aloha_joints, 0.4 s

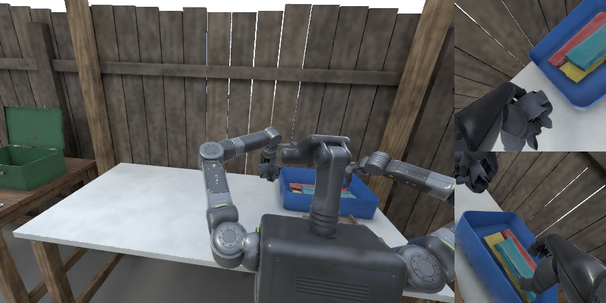R joints 142 62 -111 114 -104 53 -143, 569 -237 192, 31 0 -95, 89 36 29, 54, tips 15 12 124, 21 81 125, 4 81 126, -12 82 121, -28 84 110. L joints 128 23 -97 78 91 -80 50, 613 78 177, -17 2 -98, -98 9 17, 30, tips 15 -23 124, 21 -67 125, 4 -69 125, -13 -63 121, -27 -65 109. Torso joints 146. Base. Camera -362 184 641, 93 11 -35, 13 -99 4
[2.232, 0.405, -1.692, 1.357, 1.589, -1.401, 0.870, 0.31, 0.015, -0.023, 0.124, 0.021, -0.067, 0.125, 0.004, -0.069, 0.125, -0.013, -0.063, 0.121, -0.027, -0.065, 0.109, 2.476, 1.082, -1.937, 1.994, -1.815, 0.920, -2.492, 0.56, 0.015, 0.012, 0.124, 0.021, 0.081, 0.125, 0.004, 0.081, 0.126, -0.012, 0.082, 0.121, -0.028, 0.084, 0.110, 0.146, 0.000, 0.000, 0.000]

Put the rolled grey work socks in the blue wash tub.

[2.232, 0.407, -1.692, 1.358, 1.589, -1.401, 0.870, 0.30, 0.015, -0.024, 0.124, 0.021, -0.066, 0.125, 0.004, -0.069, 0.125, -0.013, -0.063, 0.121, -0.027, -0.065, 0.109, 2.477, 1.080, -1.937, 1.995, -1.816, 0.921, -2.490, 0.56, 0.015, 0.012, 0.124, 0.021, 0.082, 0.125, 0.004, 0.082, 0.125, -0.013, 0.081, 0.122, -0.028, 0.084, 0.109, 0.146, 0.000, -0.073, -0.001]
